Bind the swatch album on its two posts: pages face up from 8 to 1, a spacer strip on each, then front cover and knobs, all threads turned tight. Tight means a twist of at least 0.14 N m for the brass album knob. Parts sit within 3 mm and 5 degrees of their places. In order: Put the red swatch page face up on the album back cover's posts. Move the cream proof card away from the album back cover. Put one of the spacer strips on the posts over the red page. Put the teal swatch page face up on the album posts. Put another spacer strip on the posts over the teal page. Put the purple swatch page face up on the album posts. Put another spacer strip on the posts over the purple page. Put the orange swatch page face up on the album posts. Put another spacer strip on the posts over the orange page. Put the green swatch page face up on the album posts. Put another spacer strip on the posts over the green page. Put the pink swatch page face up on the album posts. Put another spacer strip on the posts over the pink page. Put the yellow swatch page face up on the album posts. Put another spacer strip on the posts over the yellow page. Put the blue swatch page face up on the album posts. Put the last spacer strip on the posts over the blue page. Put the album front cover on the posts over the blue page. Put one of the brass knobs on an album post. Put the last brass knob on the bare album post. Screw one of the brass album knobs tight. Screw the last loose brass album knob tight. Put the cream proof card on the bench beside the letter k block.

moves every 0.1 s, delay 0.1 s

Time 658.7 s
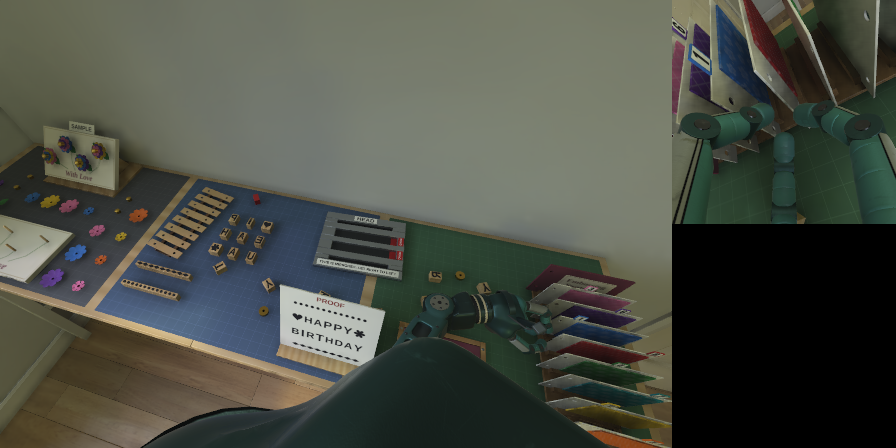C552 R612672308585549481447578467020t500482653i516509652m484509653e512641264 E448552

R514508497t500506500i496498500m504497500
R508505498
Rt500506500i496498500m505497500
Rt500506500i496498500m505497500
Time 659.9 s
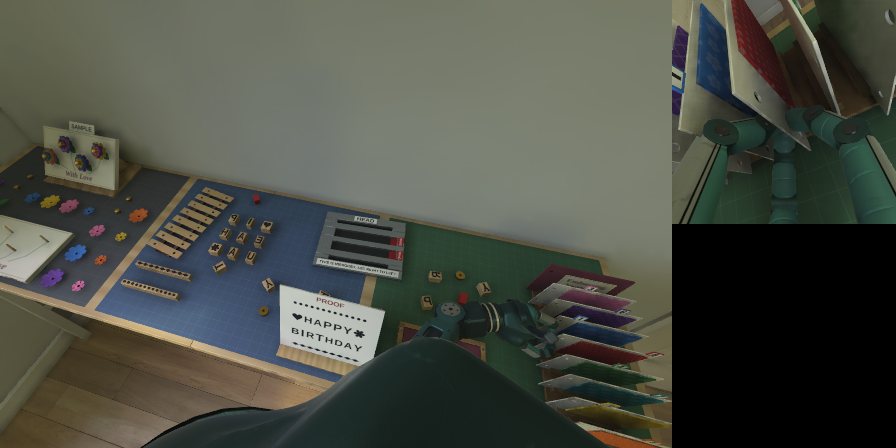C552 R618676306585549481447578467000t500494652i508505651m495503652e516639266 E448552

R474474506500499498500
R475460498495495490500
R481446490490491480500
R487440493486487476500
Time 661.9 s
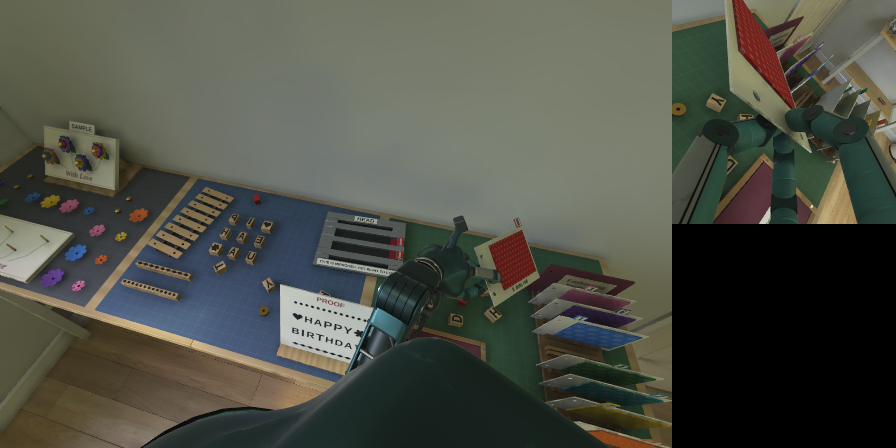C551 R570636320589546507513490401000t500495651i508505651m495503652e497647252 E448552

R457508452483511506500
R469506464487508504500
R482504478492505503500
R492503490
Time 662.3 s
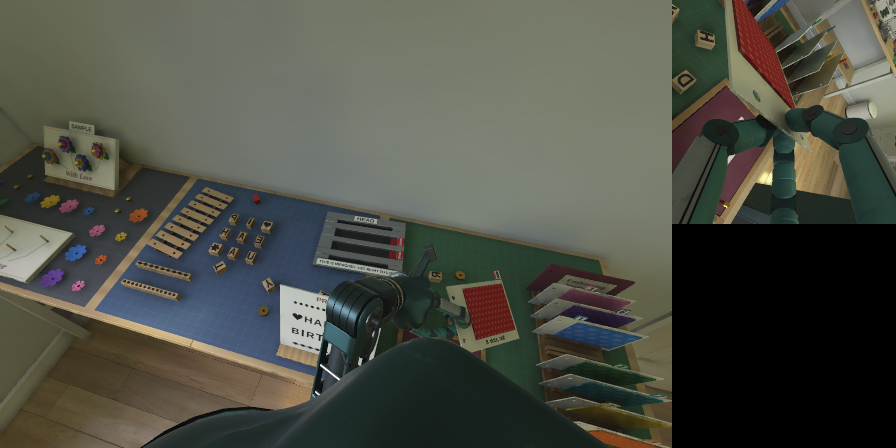C551 R553639300585551484501468405000t500495651i508505651m495503652e492648246 E448552

R498501498498501501500
hold
R500500501
B501500499
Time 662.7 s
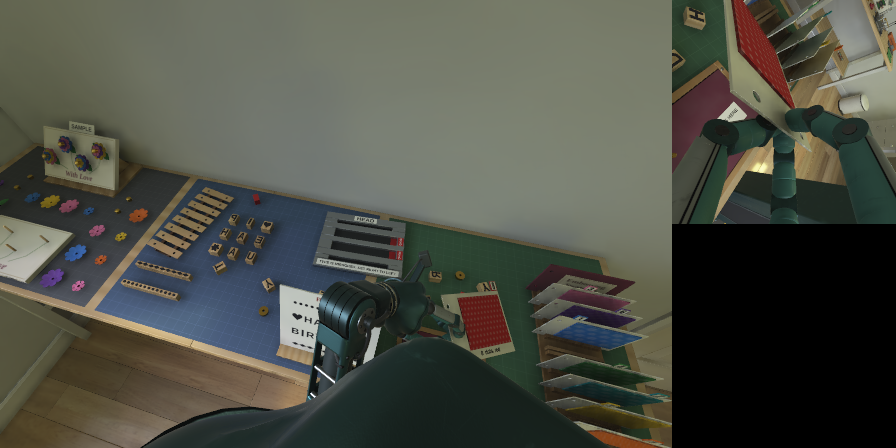C552 R551640298583551480499464407000t500495651i508505651m495503652e491648245 E448552

B507500491
B517500476
R499500501 B530499459
B540498445
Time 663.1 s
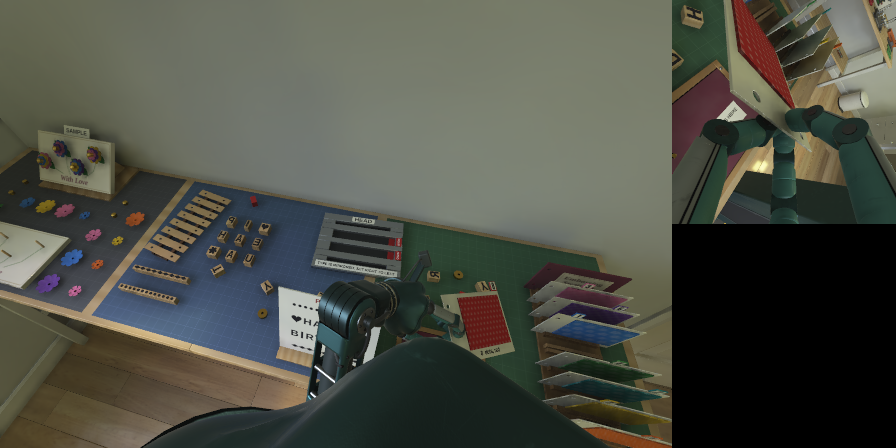C551 R551640298583552480499465406000t500495651i508505651m495503652e490648247 E448552

R497500503 B548497435
R499500502 B551497431
B551497431
B547497436
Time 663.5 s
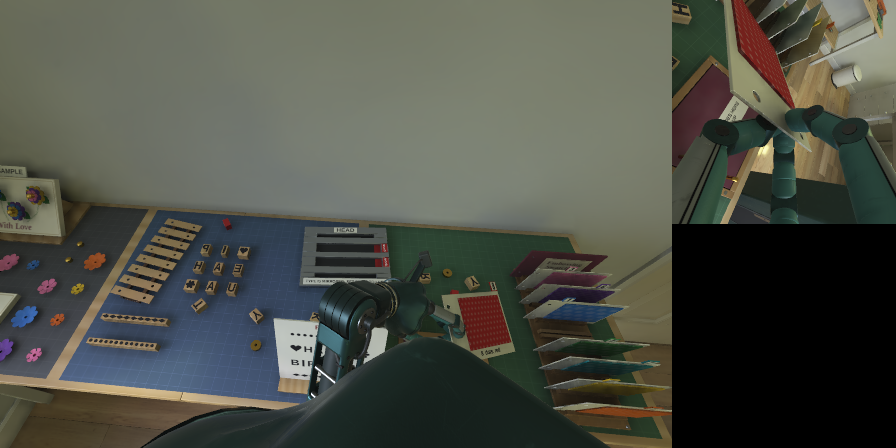C551 R552640298583551480499464407000t500495651i508505651m495503652e492648245 E448552

B540498445
B530499459
B518499476
R501499498
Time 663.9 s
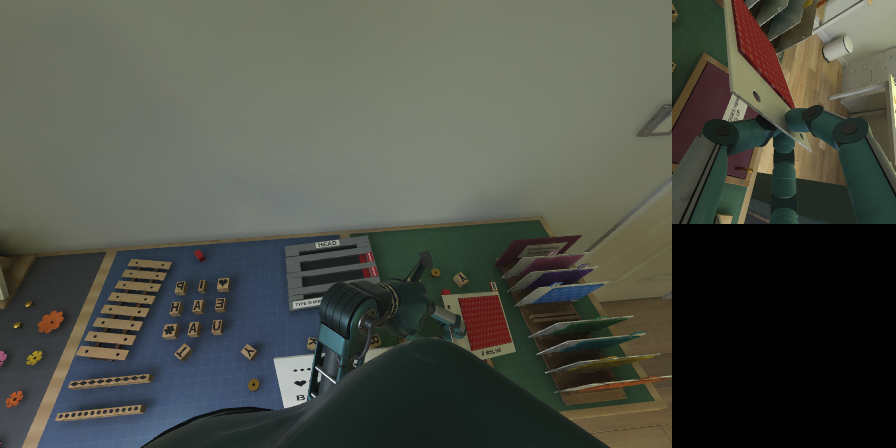C552 R552640297583551480499464407000t500495651i508505651m495503652e492648245 E448552

hold
R502500498
hold
hold
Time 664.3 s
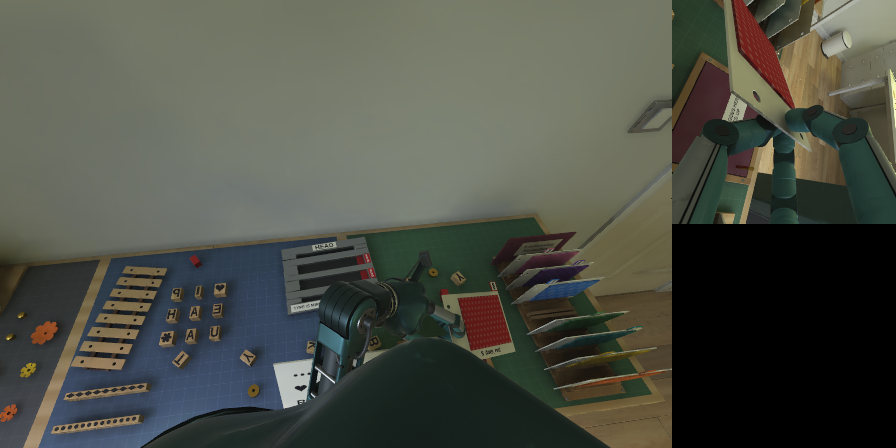C551 R551640298583551480499464407000t500495651i508505651m495503652e491648246 E448552

R498500502
hold
hold
hold
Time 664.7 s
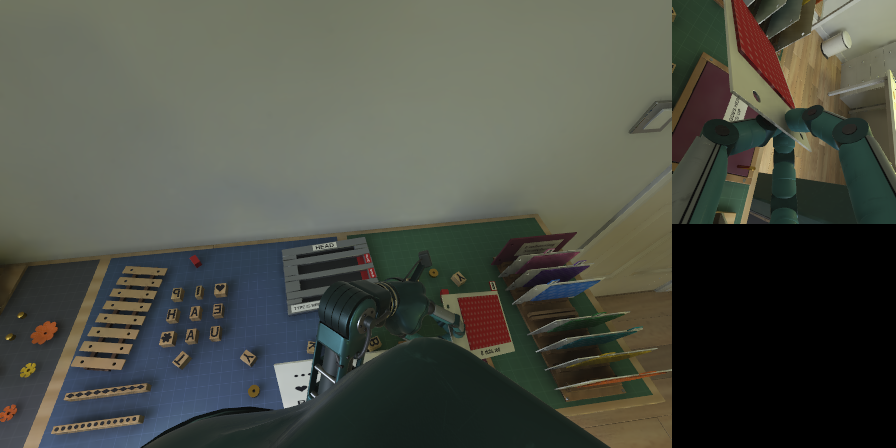C552 R551640298583551480499464407000t500495651i508505651m495503652e492648245 E448552

hold
R512502488493507503500
R522507476485512506500
R519523474482508507500
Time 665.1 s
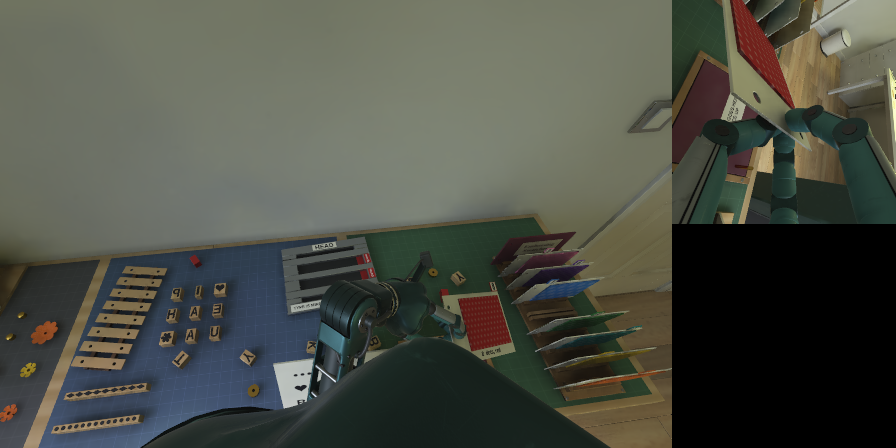C551 R553640296582552475497461408000t500495651i508505651m495503652e492648247 E448552

R506539480483500506500
R487546486486494504500
R473544489490492502500
R474531493494493501500
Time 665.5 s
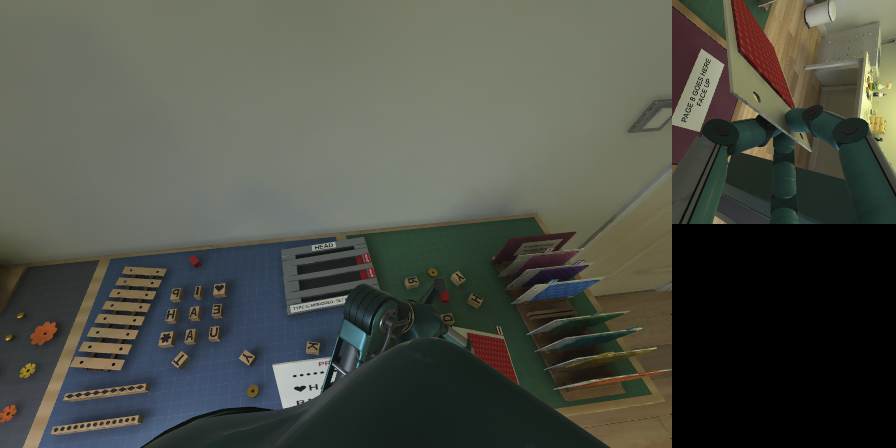C552 R555654287577550460497440420000t500495651i508505651m495503652e491649243 E448552

R483520495497496500500
R493509499499498499500
hold
hold
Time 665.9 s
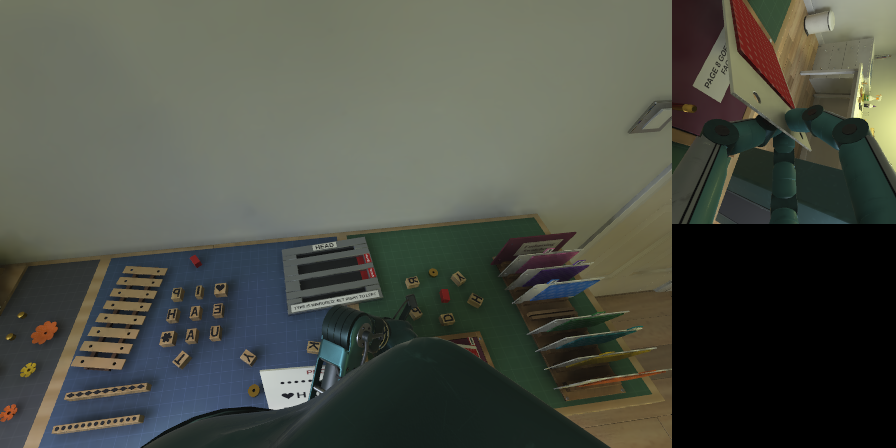C552 R548663285579548462503435424000t500495651i508505651m495503652e489649234 E448552

hold
hold
hold
R502506500499500501500
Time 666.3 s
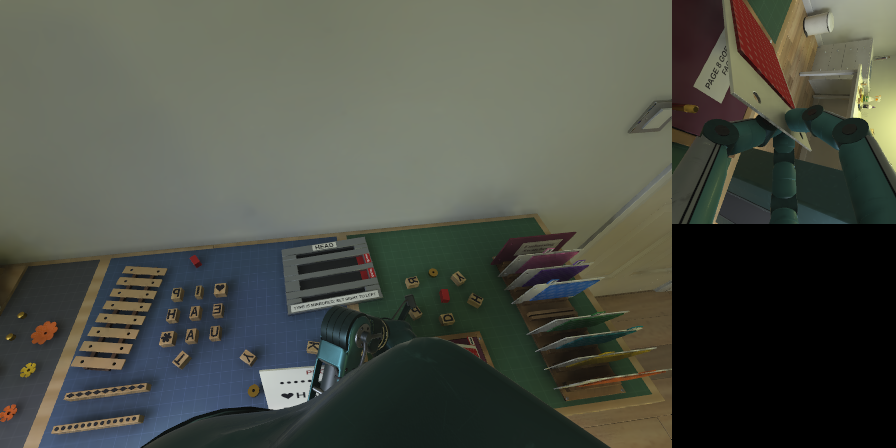C551 R548663285579548462503435424000t500495651i508505651m495503652e489649233 E448552

R504512500499500502500
R502511500500501503500
R499507500502502504500
R496506500503503506500
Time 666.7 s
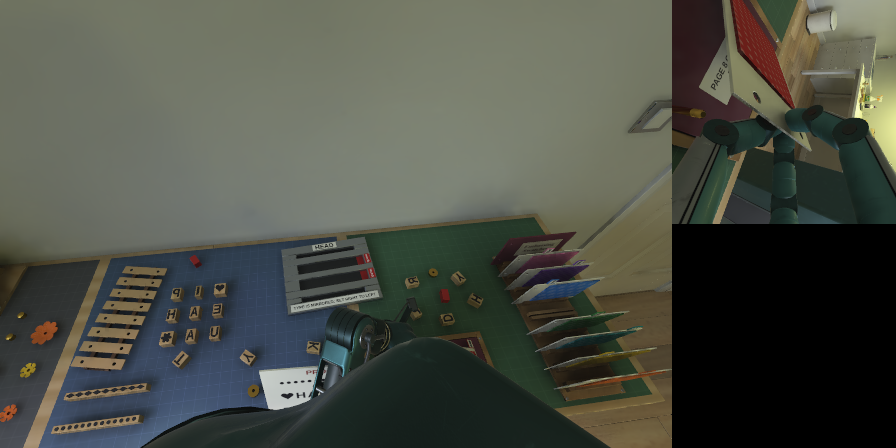C552 R549667285578549461504434425000t500495651i508505651m495503652e488649233 E448552

R495507500504504509500
R494509500503504512500
R494511500502502514500
R494513499500499516500i465480467
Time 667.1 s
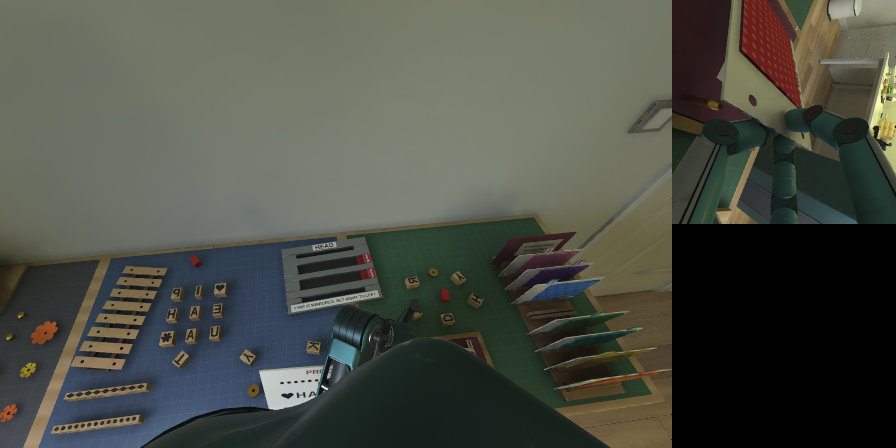C551 R547670285569560460508439421000t500495651i508505651m495503652e489649236 E448552

R495513499500497516500i464479466
R497510499500498511500
Ri461478465
Rm535480463
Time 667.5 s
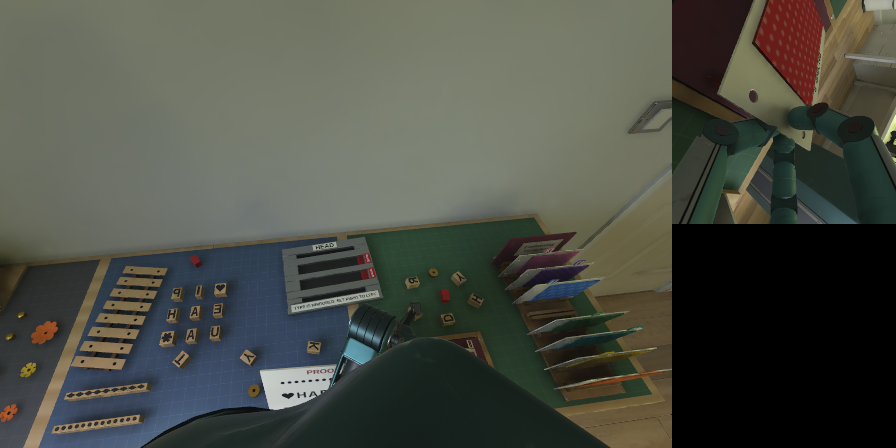C551 R545674285560570462519441422000t500494652i511507651m495503652e490649237 E448552

hold
hold
R500505499499500504500
R500507499
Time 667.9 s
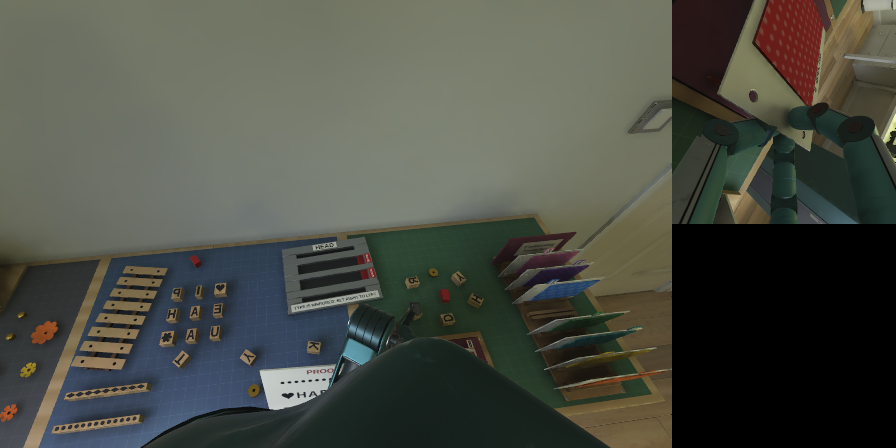C551 R545674285560570461519441422000t500494652i511506651m495503652e490649237 E448552

R500508499499500503500
R500509499500500502500
R500512499500500500500
R500514498500500499500
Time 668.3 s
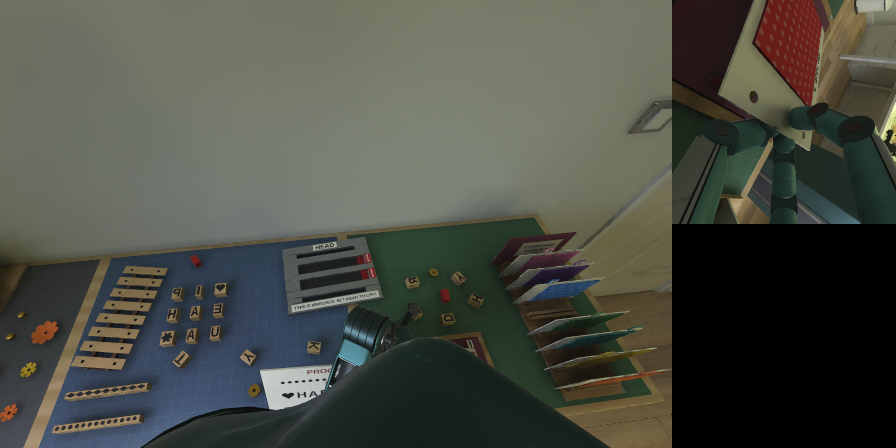C551 R545675285563567461516440422000t500495651i511506651m495503652e489649236 E448552

R500514498
hold
hold
R500507499
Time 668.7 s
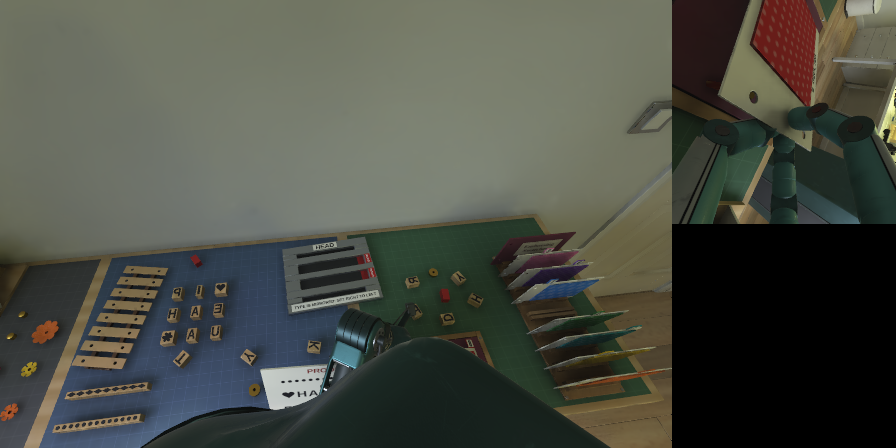C551 R545676285566564462513439422000t500495651i511506651m495503652e489649235 E448552

R500501498
R501500498
R500500499500500503500
hold
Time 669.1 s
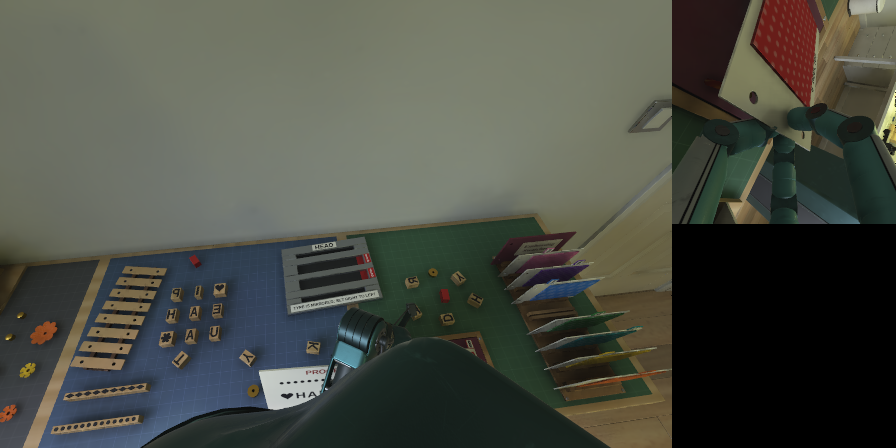C552 R545675284565565461515439422000t500495651i510506651m495503652e488649234 E448552

hold
R500503499
R500503500499499502500
R501505500499500501500
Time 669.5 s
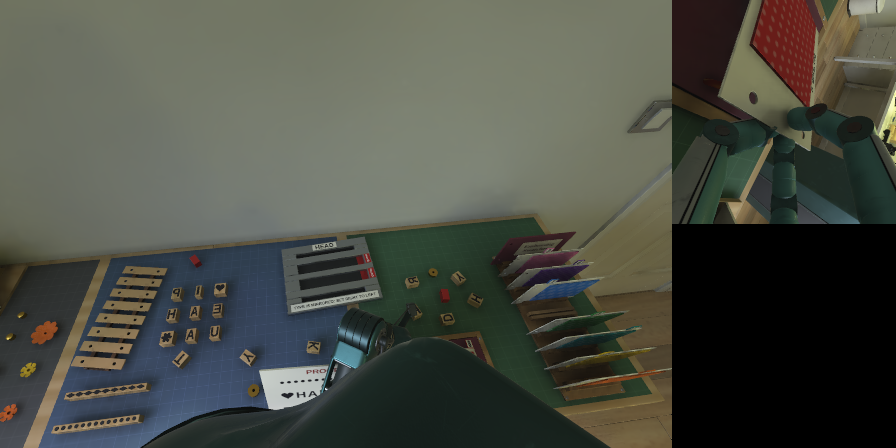C551 R545675284565565461515439422000t500495651i510506651m495503652e488649235 E448552

R501506500500500501500
R501505500501500501500
R500505500
R499505500500500502500
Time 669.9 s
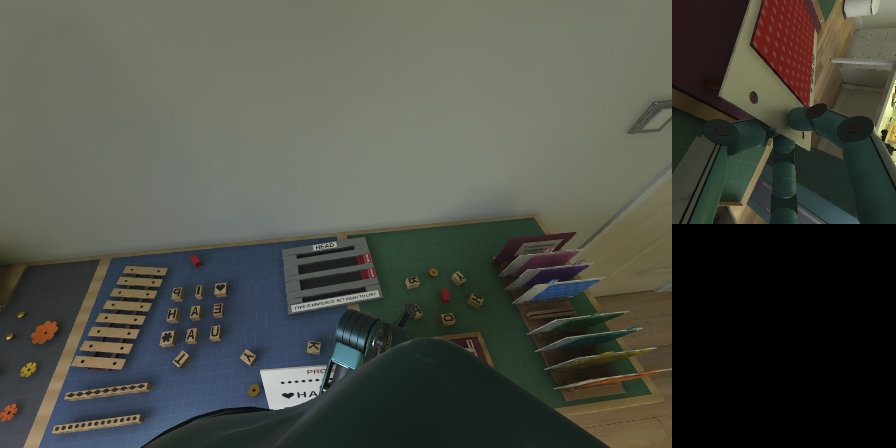C551 R545675285567563462513439422000t500495651i510506651m495503652e489649234 E448552

R499505499
R500506499
R500506498500500502500
R500509499500500500500i462478466
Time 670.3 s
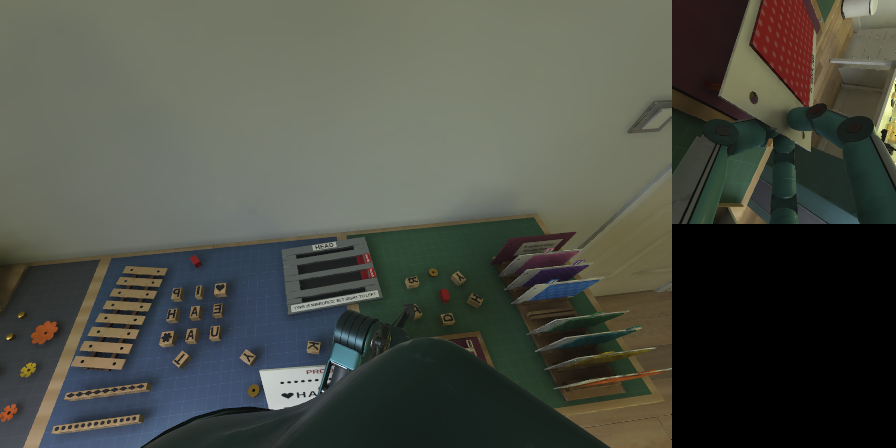C551 R545675285568563462512439422000t500495651i510506651m495503652e488649233 E448552

R500511499500499499500
R500511499
hold
R500511500
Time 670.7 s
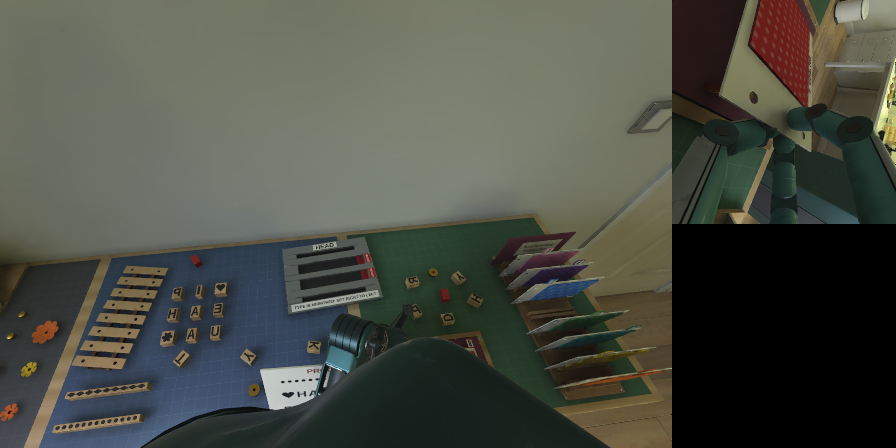C551 R545676285571560463510439421000t500495651i510506651m495503652e488649233 E448552

hold
R500510499499500503500
R499504499
R499492499i462478465
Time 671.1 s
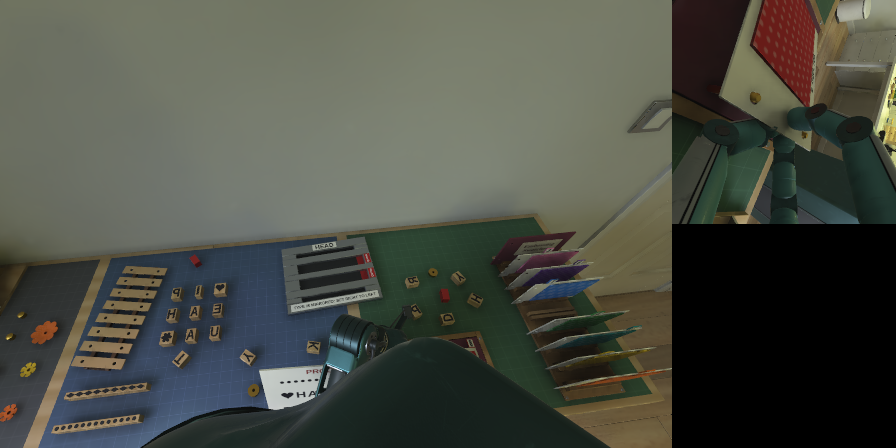C551 R545677284570560462511439422000t500495651i510506651m495503652e488648231 E448552

R499492499
hold
hold
R500500500
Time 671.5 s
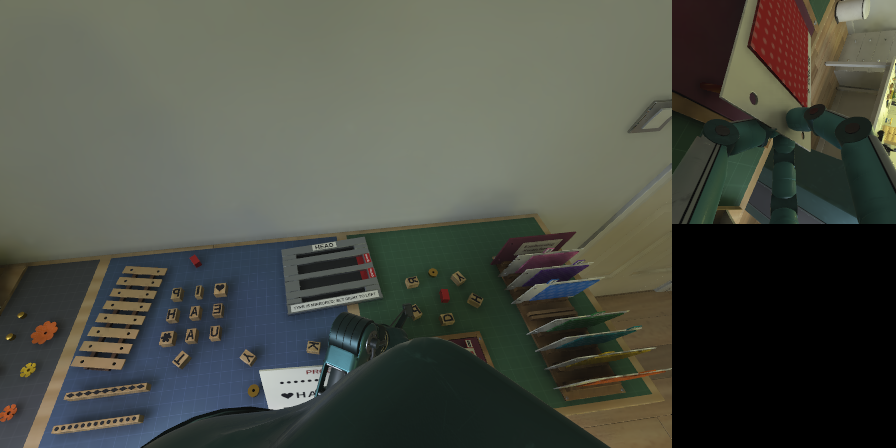C551 R545675284570561462511439422000t500495651i509505651m495503652e488649232 E448552

hold
R500501501500501501500
R500502501
R500503501500501500500
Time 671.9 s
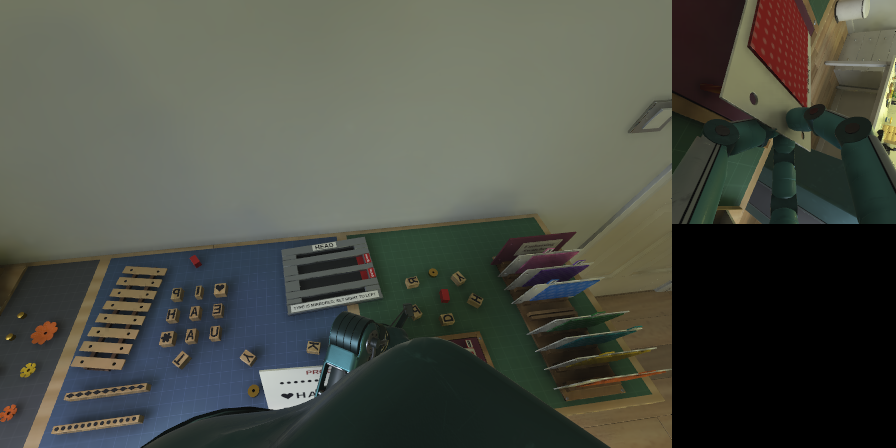C551 R545675284570560462510438422000t500495651i509505651m495503652e488649232 E448552

R501504501500501499500
R500504501
R500503501500500500500
R499503500
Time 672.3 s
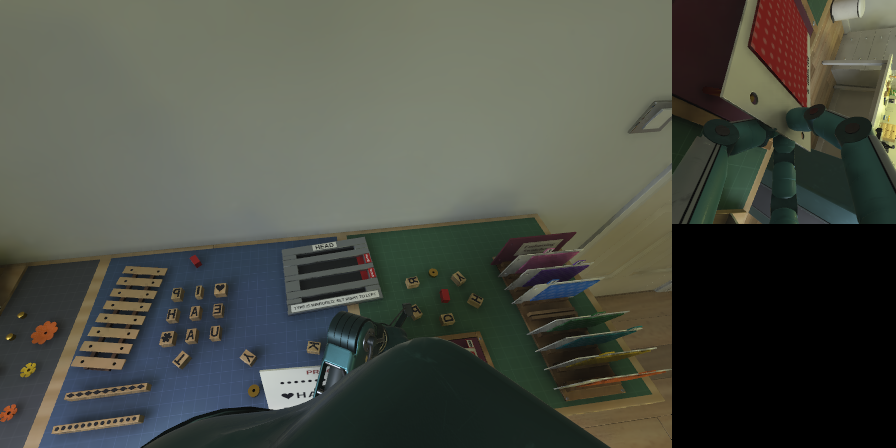C551 R545675285571559461508438422000t500495651i509505651m495503652e488649232 E448552

R499503499
hold
R500504498500500501500
R500507499500500499500i463478466
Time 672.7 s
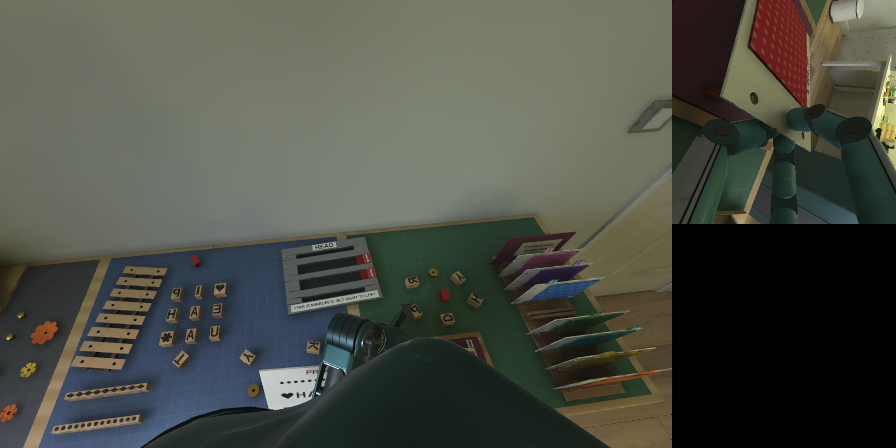C551 R545676285572558462508438422000t500495651i509505651m495503652e488648232 E448552

R500509500500500498500
R499509499
R498508499499500500500
hold
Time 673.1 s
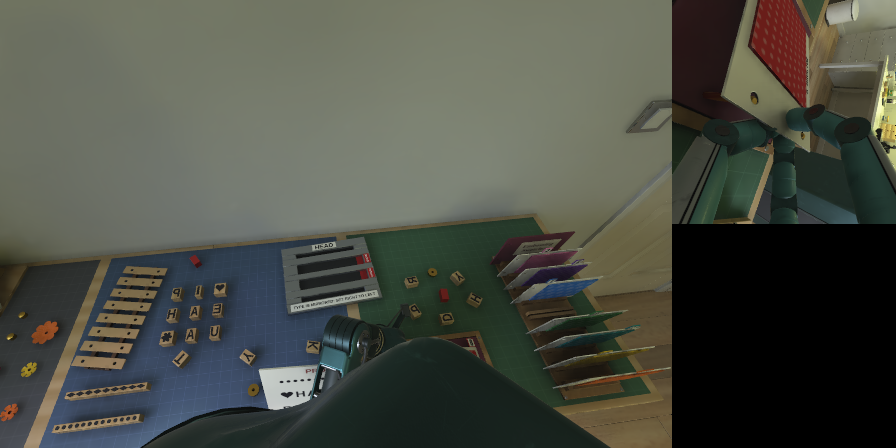C551 R545677286574556462506439421000t500495651i509505651m495503652e487648232 E448552

hold
R497516498497499494500
R496526497496498488500
R498500502500500500500
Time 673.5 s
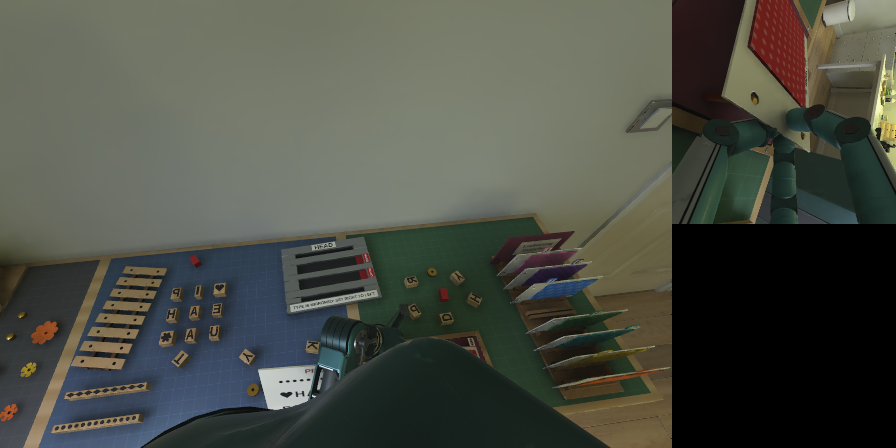C551 R544677286575555462504440420000t500495651i509505651m495503652e487648231 E448552

hold
Rt500530477
Ri464479466
hold
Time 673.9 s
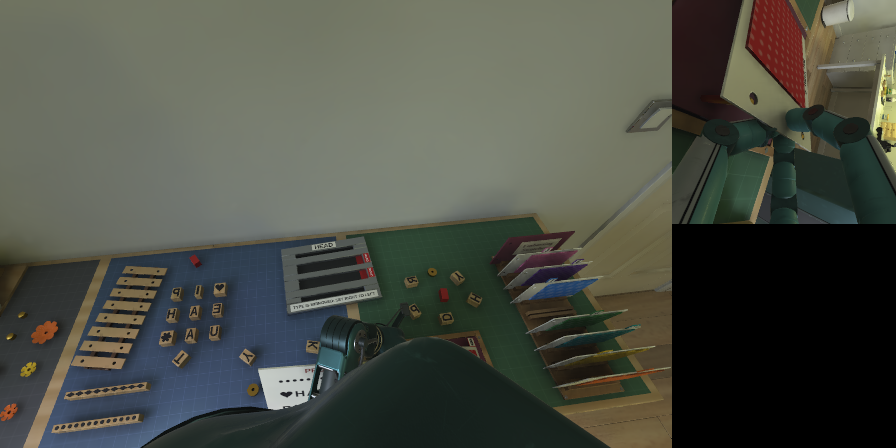C551 R545676286575554463503440420000t500495651i509505651m495503652e487648231 E448552

R498502501
R498499501499499505500
R498497500499499509500
R500496500499499512500i464478466
R501497499500499514500i464478466
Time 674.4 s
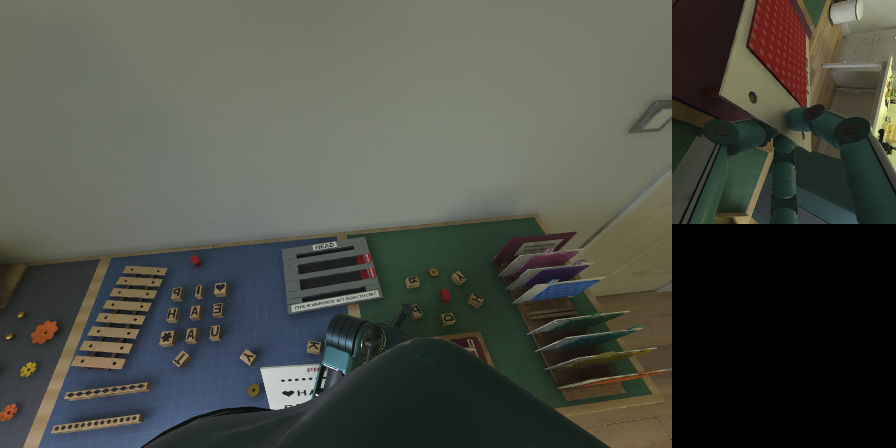C552 R545675285571559463508440421000t500495651i509505651m495503652e488648231 E448552

R501499498500499514500i463478465
R501501498500500512500t500530477
R500502499500500508500
hold
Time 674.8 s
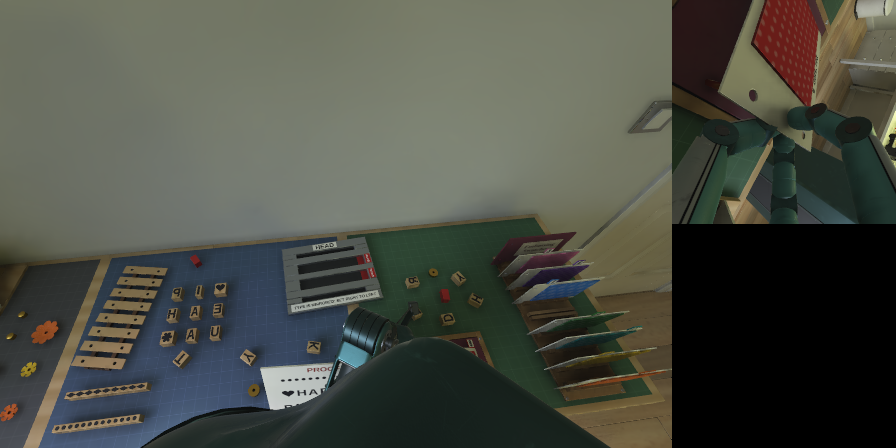C551 R545674285563568464518442421000t500495651i511506652m495503652e489649235 E448552

hold
R499506498
R499507497500500505500
R499508497
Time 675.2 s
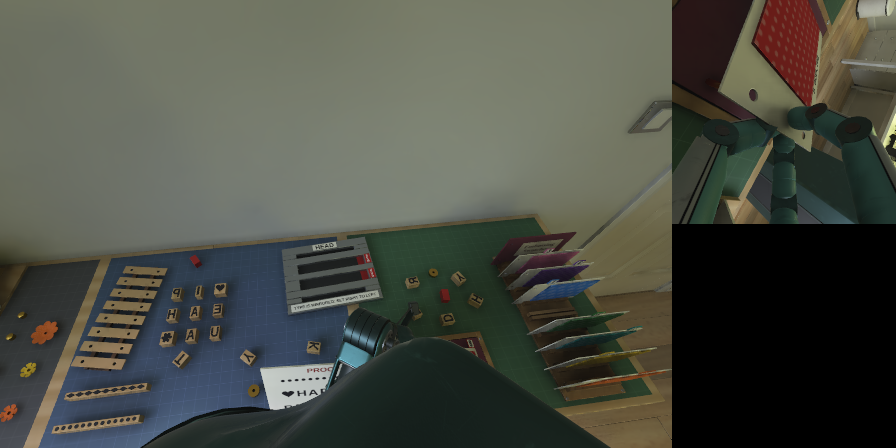C551 R545674285563568464518442421000t500495651i511506652m495503652e489649235 E448552

R500509498
R500512498
R500514498499500506500
R500512499
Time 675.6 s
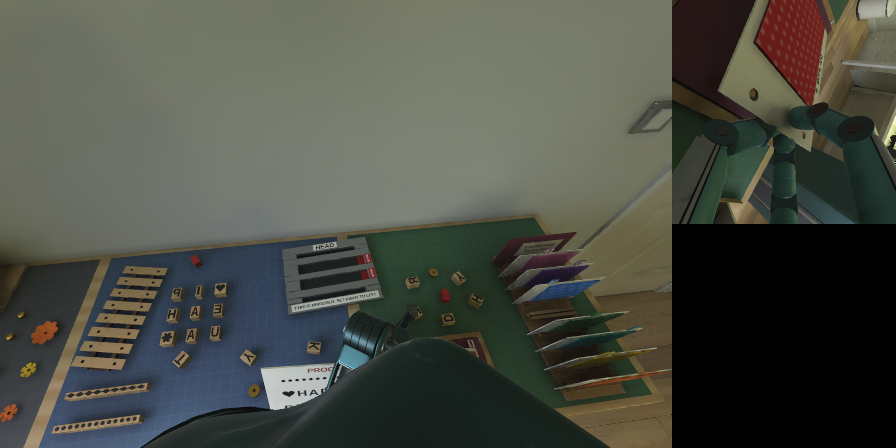C551 R545676285564568464518441421000t500495651i512507652m495503652e488649234 E448552

R500508499
hold
hold
Rt500527480i462478469m533481468
R500505499499501508500t500513490i476486485m519489484
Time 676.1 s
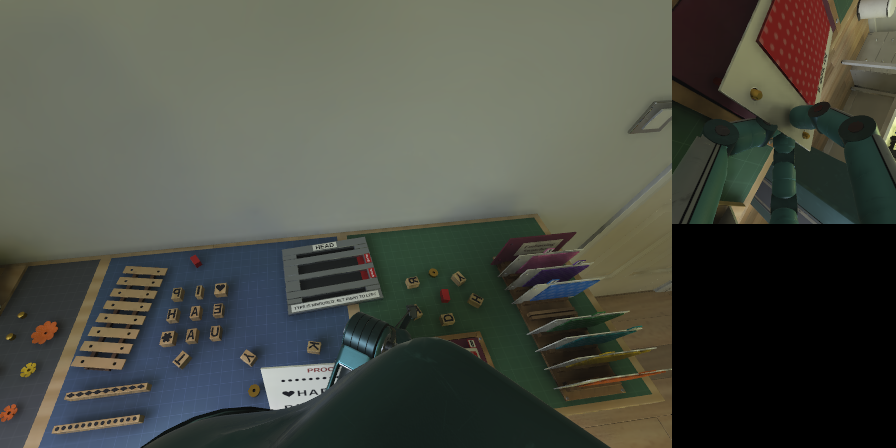C551 R545678285564568464519441421001t500495651i512507652m495503652e488649234 E448552

R498505499499503510500t500497499i494496498m500500497
R495504500499504511500t500491501i501500501m492504500
R490502502499504511500t500490501m492505500
R486499504499503510500i498499500m493504501
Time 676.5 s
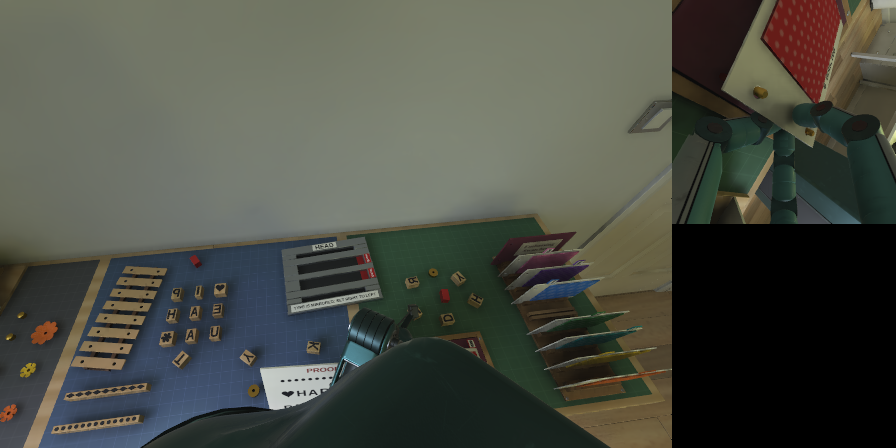C552 R543678285557573462521442421010t500489652i516509654m491505652e489649236 E448552

R487489508500502506500t500493501i499499498m493504501
R490478513500501500500t500497500i495497496m497502500
R499466517501501492500t500496500i501500498m496502500
R505461517501501487500
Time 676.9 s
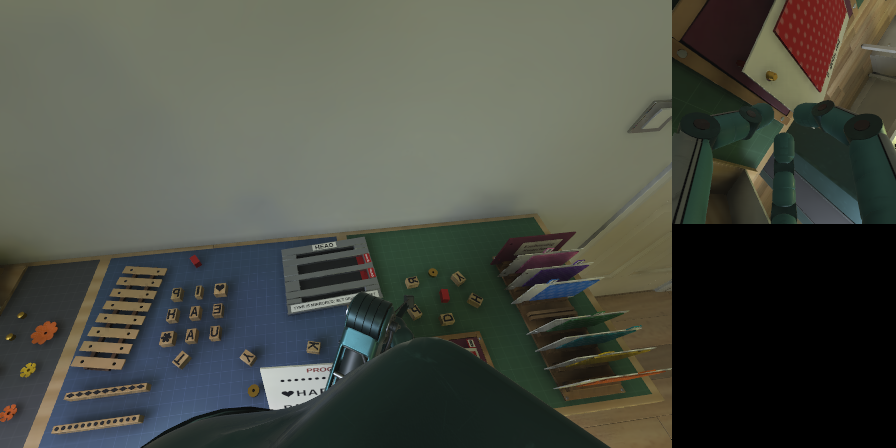C551 R539672289553575460521443421020t500481652i515509652m484509652e491649241 E448552

R505473510500500490500i503502501
R502490503
R501499500500500499500
hold
